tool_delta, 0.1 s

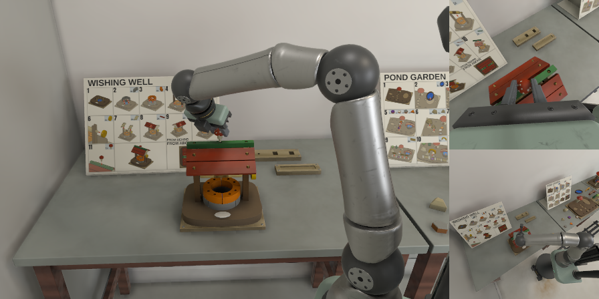R -18 434 902, 31 77 56, 88 0 -48, 29. Camera 1611, 0 48 88, 100 1 0

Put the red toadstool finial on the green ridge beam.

R500500504500499500488
